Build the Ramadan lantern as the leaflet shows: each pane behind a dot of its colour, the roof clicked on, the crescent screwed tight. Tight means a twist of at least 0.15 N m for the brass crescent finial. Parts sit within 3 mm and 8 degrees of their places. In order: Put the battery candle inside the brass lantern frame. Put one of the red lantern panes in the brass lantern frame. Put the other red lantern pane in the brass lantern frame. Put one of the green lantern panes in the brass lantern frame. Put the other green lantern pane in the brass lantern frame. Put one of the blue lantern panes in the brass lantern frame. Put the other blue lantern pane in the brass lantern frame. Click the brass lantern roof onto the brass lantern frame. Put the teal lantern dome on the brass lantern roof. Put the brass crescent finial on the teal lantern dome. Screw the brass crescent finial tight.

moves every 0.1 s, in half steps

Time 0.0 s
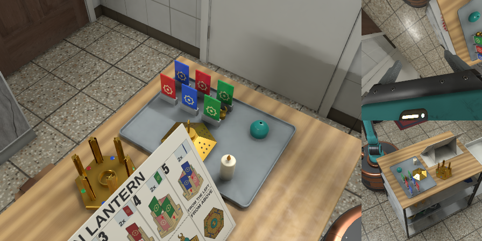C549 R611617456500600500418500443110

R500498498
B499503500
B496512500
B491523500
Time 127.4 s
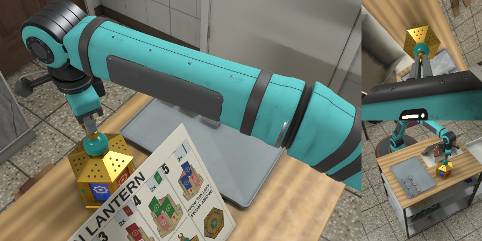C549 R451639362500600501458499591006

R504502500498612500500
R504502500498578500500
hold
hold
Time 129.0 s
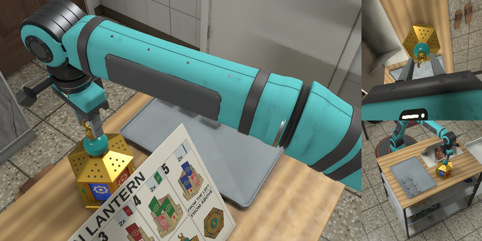C549 R451639362501600500419501559040

R502498500500348502500
R504496500500348502500
R504496500500350502500
R504496498500350502500
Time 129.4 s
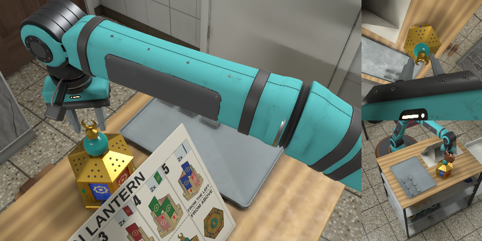C549 R451639362500600500402500480040

R504498498500350502500
R504498500500350502500
R504496500500350502500
R502496500500348500500
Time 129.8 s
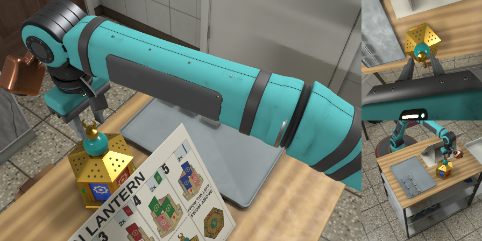C549 R451639362500600500449500414040

R502496500500348500500
R502496498500348500500
R502498500500350500500
R504496498498350500500
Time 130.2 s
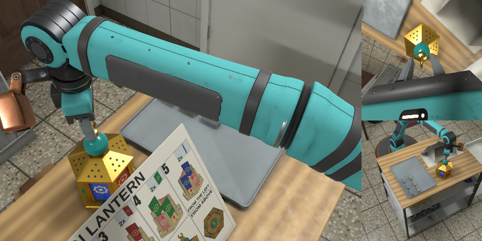C549 R451639362500600500530500405040

R502498500498350500500
R502496500498350500500
R502496500500350500500
R504496498500350500500
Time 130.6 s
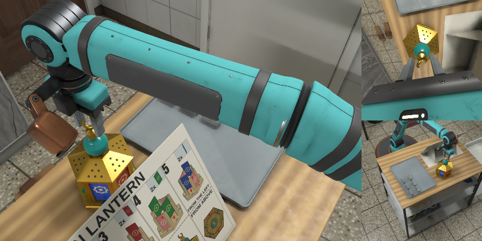C549 R451639362500600500591500458040

R504498498500348500500
R504498498500348500500
R502498500500352500500
R502496500500372500500
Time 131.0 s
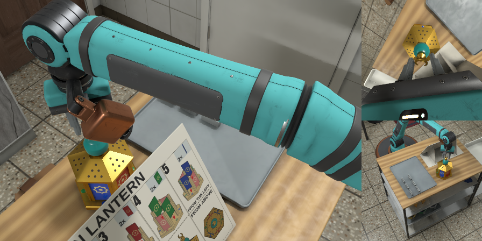C549 R451639362500600500593500538040

R502496500500398500500
R502496500500436498500
hold
R502498498502488500500
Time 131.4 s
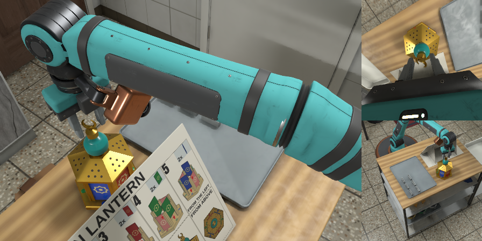C549 R451639362500600500573500568040

R504498498502496500460
R504496498
R504496500500500500500
hold
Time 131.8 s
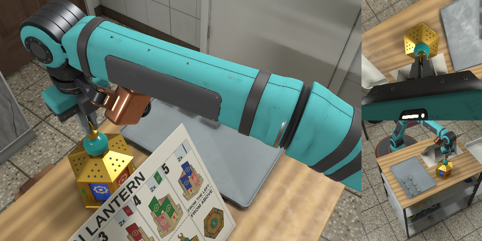C549 R451639362500600500572500569007

hold
hold
R504498500500506500500
R504498500500532500500
R504498500500564500500
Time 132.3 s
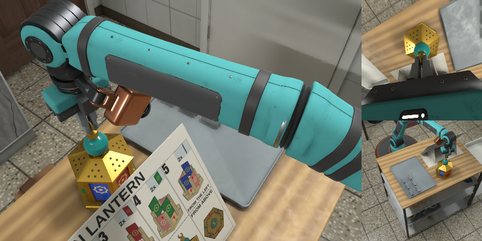C549 R451639362500600500575500566006

R504500500500600500500
R504500500500626500500
R504502500500642500500
R504504500500648500500
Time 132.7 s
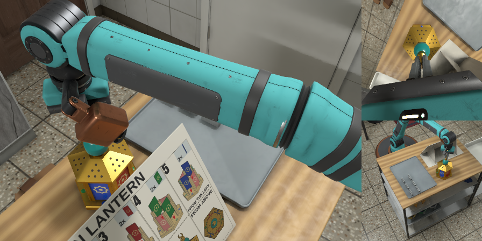C549 R451639362500600500599500511006

R504504500500650500500
R504504500500652500500
R504504500500652500500
R504504500500652500500
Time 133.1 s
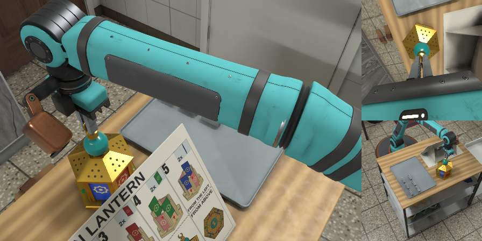C549 R451639362500600500576500434006

R506504501500652500500
R506504501500652500500
R506504501500652500500
R506504501500652500500
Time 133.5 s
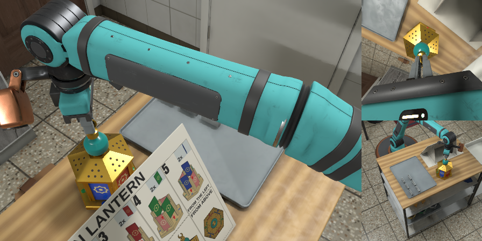C549 R451639362500600500503500400006

R506504501500652500500
R506504501500654500500
R506504499500654498500
R504504498500652498500
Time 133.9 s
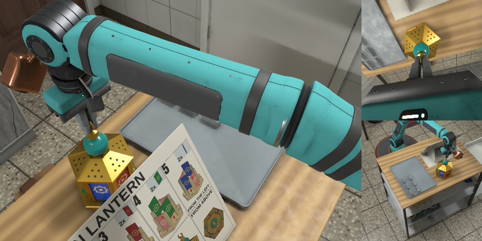C549 R451639362499600500428499431006

R504504498500652498500
R504504498500652498500
R504504498500652498500
R504504498500652498500
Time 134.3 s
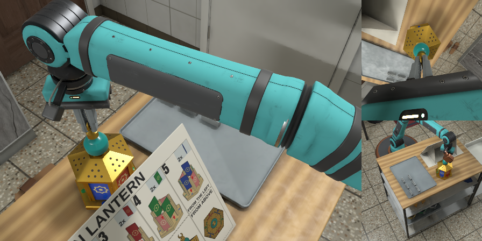C549 R451639362499600500400499507006

R504504498500652498500
R504504498498652498500
R504504498498652500500
R504504498498650500500
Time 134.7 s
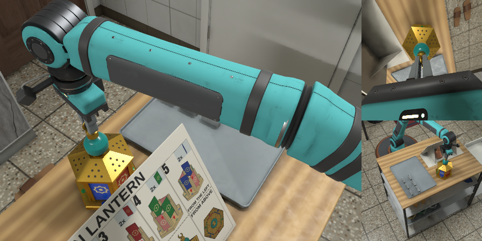C549 R451639362500600501438499578006

R504504498498638500500
R504504500498618500500
R502504500498580500500
hold
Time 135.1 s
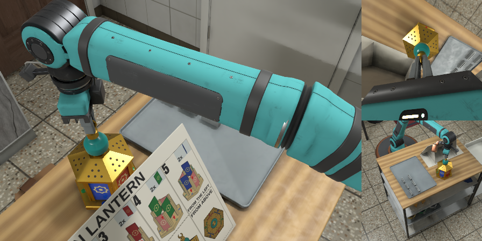C549 R451639362500600501500499600006

hold
hold
hold
R502504500500502500500
hold
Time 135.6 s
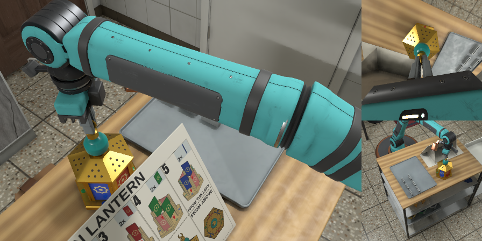C549 R451639362500600500508500600006

hold
R502500500500496500534
R504498500500488500500
R504498500500460500500
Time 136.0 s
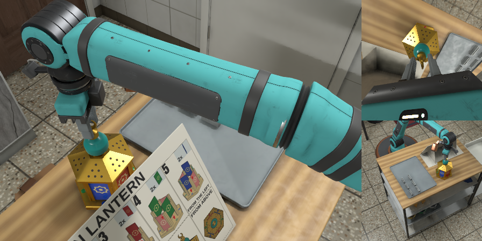C549 R451640362500600500504500600040

R504492498500428500500
R504492498500394500500
R502496498500370500500
R502498498500358500500
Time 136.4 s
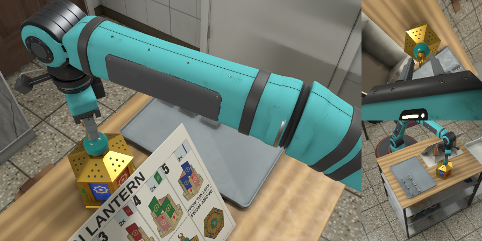C549 R451639362500600500449500586040

R502498498500352500500
R504496500500350502500
R504496500500350502500
R504496500500350502500
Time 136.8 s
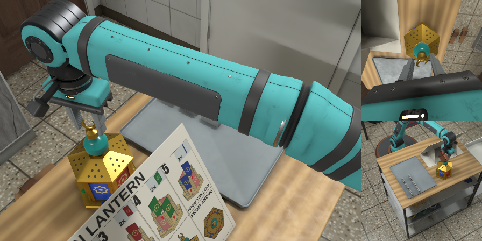C549 R451639362500600500402500521040

R502496498500350502500
R502496498500348502500
R502496498500348502500
R504498500500348500500
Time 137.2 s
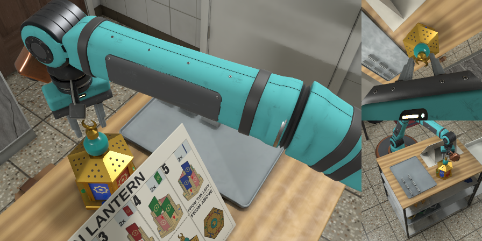C549 R451639362500600500419500442040

R504498500500350500500
R502498500500350500500
R502496500500350502500
R502496500500350502500
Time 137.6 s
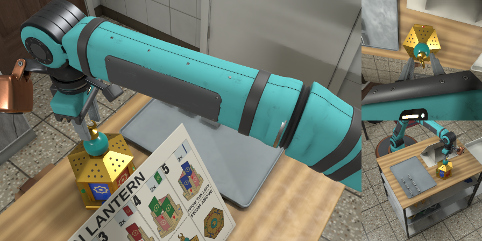C549 R451640362500600500489500401040

R504496500498350500500
R504496498500350500500
R502498498500348500500
R502496498500348500500
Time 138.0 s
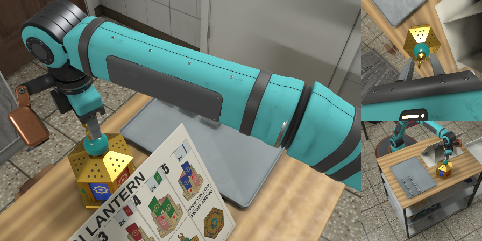C549 R451639362500600500566500425040

R502496500500348500500
R502496500500350498500
R504498500500350498500
R504498500500350498500
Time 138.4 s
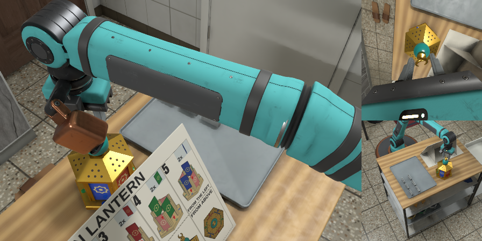C549 R451639362500600500600500498040

R504498500500354500500
R502496500500372500500
R502496498500398500500
R502496498500434500500
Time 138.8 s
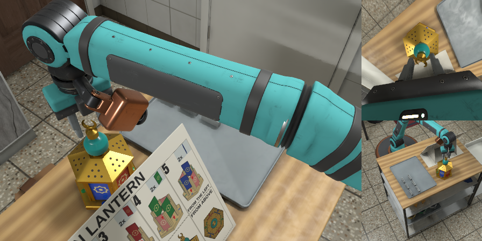C549 R451639362500600500579500562040

hold
hold
R502496500500496500460
hold
